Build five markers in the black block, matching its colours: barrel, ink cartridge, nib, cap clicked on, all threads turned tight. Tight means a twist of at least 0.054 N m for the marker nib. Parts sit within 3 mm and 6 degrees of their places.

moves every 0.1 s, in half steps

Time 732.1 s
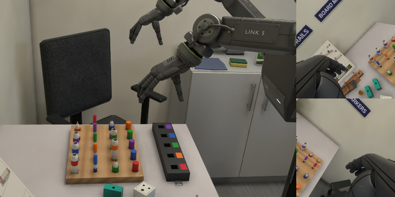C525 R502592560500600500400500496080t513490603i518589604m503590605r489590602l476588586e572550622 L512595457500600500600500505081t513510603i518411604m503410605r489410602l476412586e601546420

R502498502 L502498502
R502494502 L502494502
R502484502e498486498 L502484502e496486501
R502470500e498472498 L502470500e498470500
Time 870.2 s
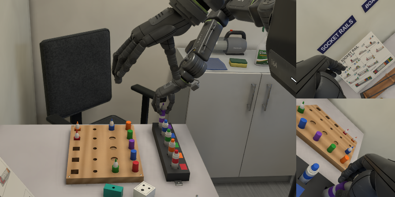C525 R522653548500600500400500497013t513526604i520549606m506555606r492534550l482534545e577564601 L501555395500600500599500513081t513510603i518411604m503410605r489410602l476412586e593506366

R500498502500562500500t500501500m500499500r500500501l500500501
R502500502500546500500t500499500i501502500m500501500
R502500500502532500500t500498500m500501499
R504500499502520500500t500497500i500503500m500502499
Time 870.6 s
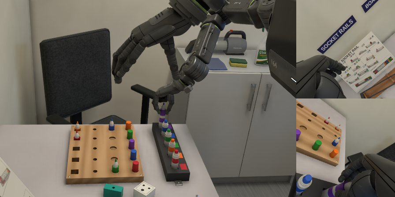C525 R522652548500600499404500526015t513525605i520550605m506556606r492534550l482534545e573567599 L501555395500600500599500513081t513510603i518411604m503410605r489410602l476412586e593506366

Rt500496500i500504500m500504500
Rt500495500i500508500m500504500r500500502l500500501
Rm499502500r500500503l501499502
Rr500500504l501499503
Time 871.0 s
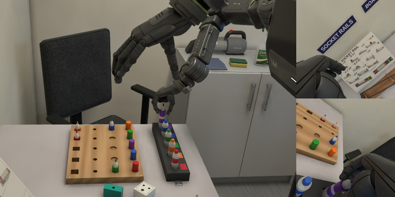C525 R522652548500600500405500533025t513521605i520556605m506559605r492534552l482534546e572568599 L501555395500600500599500513081t513510603i518411604m503410605r489410602l476412586e593506366

Rr500499502
Rr500500502
Rl500500501
Rl500500501
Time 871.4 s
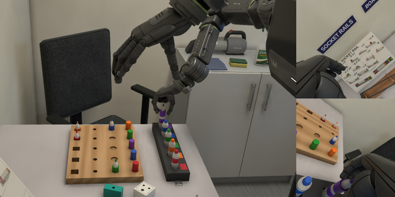C525 R522653548500600500405500532027t513519605i520559605m505560605r492534555l483533549e572568599 L501555395500600500599500513081t513510603i518411604m503410605r489410602l476412586e593506366

Rl500500501
hold
hold
hold
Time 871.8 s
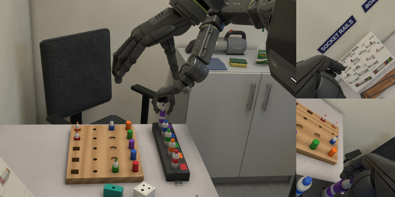C525 R522653548500600500405500532027t513519605i520559605m505560605r492534555l482533550e572568599 L501555395500600500599500513081t513510603i518411604m503410605r489410602l476412586e593506366

hold
hold
R500484500500496500500
R498464500500492500500
R492432499500488500500
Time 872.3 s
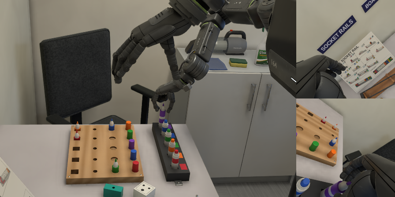C525 R521650548501600500405500531027t513519605i520559605m505560605r492534555l482533550e573567599 L501555395500600500599500513081t513510603i518411604m503410605r489410602l476412586e593506366

R477414496498486502500
R446432493498486500500
R413470489500486500500
R390510485500488500500e432522471
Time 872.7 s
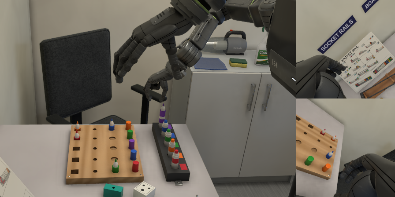C525 R514639547500600500403500523027t513519605i520559605m505560605r492534555l482533550e574563600 L501555395500600500599500513081t513510603i518411604m503410605r489410602l476412586e593506366

R380534484500488500500e418526461
R378544485500488502500e417528455
R380548484500486502500e420534449
R386554485500486502500
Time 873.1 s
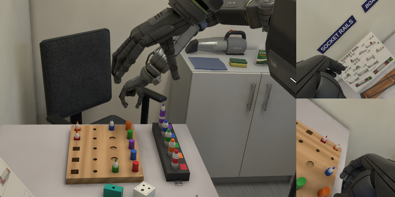C525 R490647544501600500401501514027t513519605i520559605m505560605r492534555l482533550e560568593 L500556395500600500599500513081t513510603i518411604m503410605r489410602l476412586e593506366

R396564486500486502500
R419582490500488502500
R446596493500488502500
R473588497500488502500
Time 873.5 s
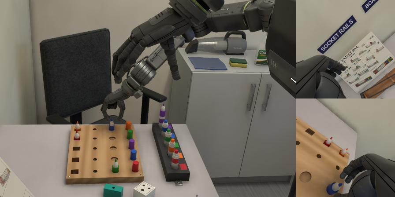C525 R477659542501600500400501508027t513519605i520559605m505560605r492534555l482533550e550576583 L501555395500600500599500513081t513510603i518411604m503410605r489410602l476412586e593506366

R492568499500488502500
R502538500500490502500
hold
hold
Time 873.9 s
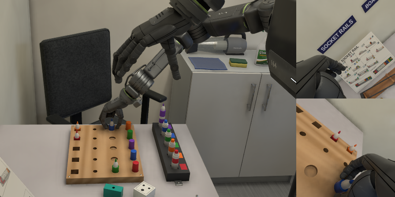C525 R476668542500600500400500502027t513519605i520559605m505560605r492534555l482533550e548580580 L501555395500600500599500513081t513510603i518411604m503410605r489410602l476412586e593506366

hold
hold
Rt500505500i500494500m500495500
hold
Rt500505500m500495500
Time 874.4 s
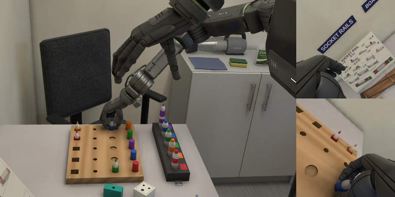C525 R476668542500600500400500502019t513523605i520554606m505555605r492534555l482533550e548580580 L501555395500600500599500513081t513510603i518411604m503410605r489410602l476412586e593506366

Rm500499499
Rt500503499i499498499m500499499r499500498l500500499
Rt500504499i499498499m500498499l500500498
R502492500500496500500m500498500r500500497
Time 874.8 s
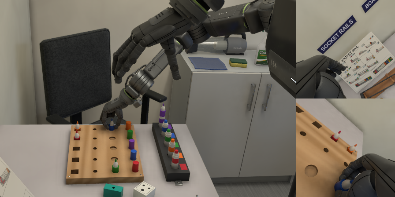C525 R476668542500600500400500501016t513525604i520553605m505554604r491534554l482533548e548580580 L501555395500600500599500513081t513510603i518411604m503410605r489410602l476412586e593506366

R504478499500486500500i500498500
R516458497500478500500l500501499e506464521
R537438494500474500500
R565432489500474500500
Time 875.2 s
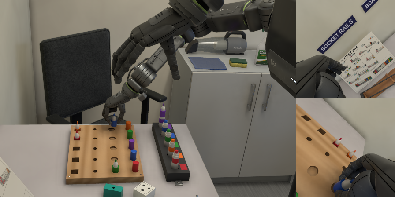C525 R479661541500600500401500489016t513525604i520553605m505554605r492534552l482534547e550576583 L500556395500600500599500513081t513510603i518411604m503410605r489410602l476412586e593506366

R593440484500474500500
R610450479500472500500
R618458478500472500500
R620460475500472498500
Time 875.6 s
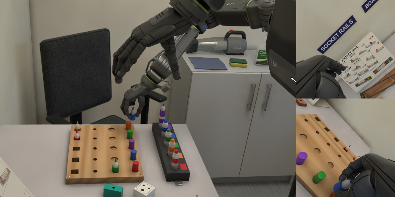C525 R497652538499600501404500474016t513525604i520553605m505554605r492534552l482534547e560569593 L501555395500600500599500513081t513510603i518411604m503410605r489410602l476412586e593506366

R621462475498472498500
R620464475498472498500
R616468478500472498500
R598478481500474498500
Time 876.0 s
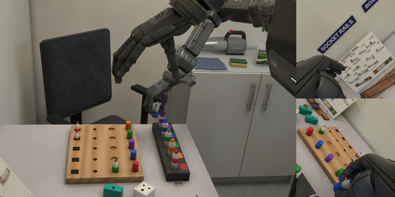C525 R517646535500600500409500458016t513525604i520553605m505554605r492534552l482534547e571565599 L501555395500600500599500513081t513510603i518411604m503410605r489410602l476412586e593506366

R573496487500474498500
R543506492500478498500
R522508496
hold
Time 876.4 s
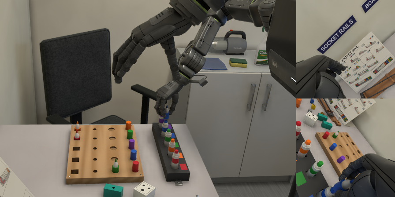C525 R524647533500600500414500448016t513525604i520553605m505554605r492534552l482534547e575563601 L501555395500600500599500513081t513510603i518411604m503410605r489410602l476412586e593506366

hold
hold
R504504499498498500500
R504510499496498503500
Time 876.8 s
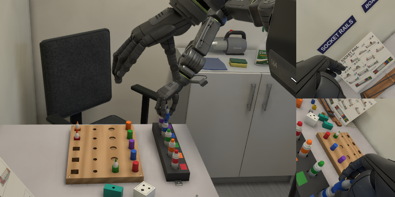C525 R524647533500600500415500448016t513525604i520553605m505554605r492534552l482534547e575563601 L501555395500600500599500513081t513510603i518411604m503410605r489410602l476412586e593506366

R504516499
R502518498
R502518500
R502514500
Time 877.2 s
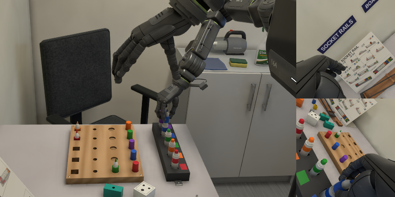C525 R524650533500600499415499447016t513525604i520553605m505554605r492534552l482534547e575564601 L501555395500600500599500513081t513510603i518411604m503410605r489410602l476412586e593506366

R502508500
hold
hold
hold
hold
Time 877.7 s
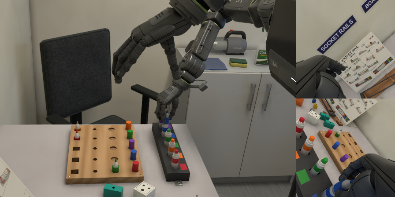C525 R524651533500600499415499448016t513525604i520553605m505554605r492534552l482534547e574565600 L501555395500600500599500513081t513510603i518411604m503410605r489410602l476412586e593506366

R502500500500540500500t500507498i500496499m500496498r500500499l500500499e489512494
R502500498500580500500
R502498498500612500500t500502500i500499500m500499500
R500498498500610502500t501499500i500501500m500501500r500500501l500500501e448548468
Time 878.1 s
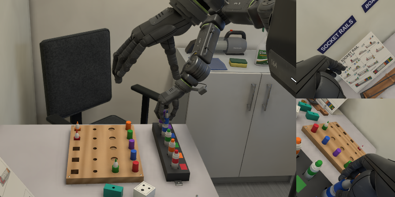C525 R524651533500600499402500480015t512526604i521552605m505553604r492534551l482534546e571568599 L501555395500600500599500513081t513510603i518411604m503410605r489410602l476412586e593506366

R502498500500560502500t501498500i499502500m500502500r500500501l500500501
R502498500500494502500t501497500i499503500m500503500
R502498502500432502500t500497500i500504500m500503500
R505500503500396500500t500496500i500506500m500503500
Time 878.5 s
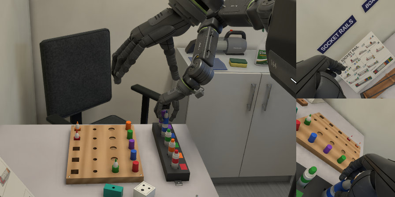C525 R524651533499600499400499499020t513523604i520555605m505556605r492534552l482534547e569570598 L500556395500600500599500513081t513510603i518411604m503410605r489410602l476412586e593506366

R505500503500386500500i500504500m500503500r500500502l500500501
R503498504498392500500l501499502
R500496502498404500500e495464505
R498496500496418503500r500500502l500500501
